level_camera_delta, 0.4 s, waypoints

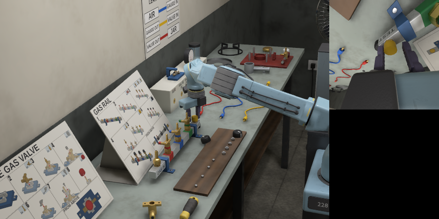R 89 857 1921, 0 100 1, -79 1 -61, 37. Base. Camera 925, -2 39 92, 100 5 0

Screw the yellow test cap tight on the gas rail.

R504476504499508501509 B500500500
